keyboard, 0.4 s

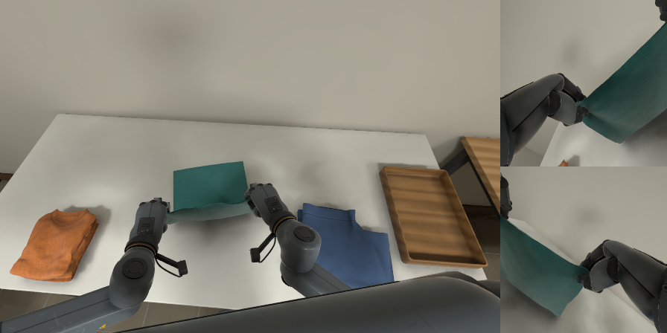R 2 624 302, -30 87 40, -26 -48 84, 0, tips 18 43 122, 24 58 125, 6 57 124, -13 51 121. L -235 625 263, -14 88 46, 1 46 -89, 0, tips 15 -45 122, 24 -55 124, 6 -56 125, -13 -50 121. Base. Head -9 56. Camera 1670, 0 83 56, 100 0 0

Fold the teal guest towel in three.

R> d4 f25 s25 L> d3 f25 s25
